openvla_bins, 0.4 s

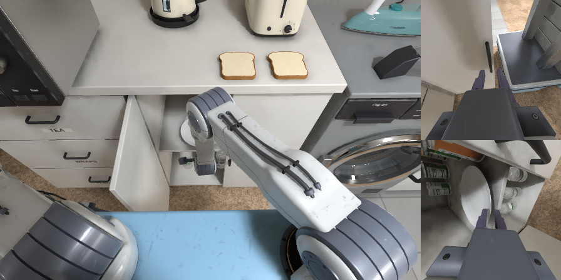R -31 34 990, -6 -19 98, 6 98 20, 17. L -314 289 804, 81 36 47, -4 83 -56, 27. Camera 886, 0 -56 -83

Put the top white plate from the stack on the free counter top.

127 126 134 150 126 129 54 128 128 128 128 128 128 85
